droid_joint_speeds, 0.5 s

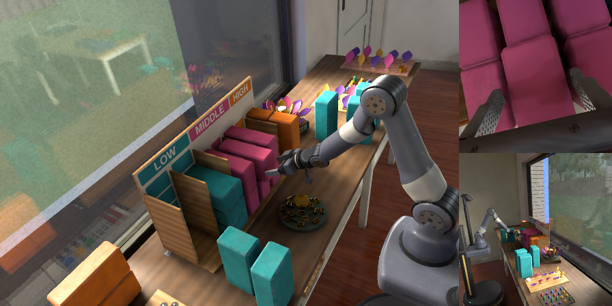R joints 9 36 104 -22 -22 16, 630 -60 203, 87 0 -50, 0 100 0, 85. Torso joints 576. Base. Camera 69 848 1094, 52 -61 -60, -82 -55 -16

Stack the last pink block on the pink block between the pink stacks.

[0.01, -0.03, 0.06, 0.01, -0.03, -0.02, 0.23, 0.000, 0.000, 0.000, 0.000]
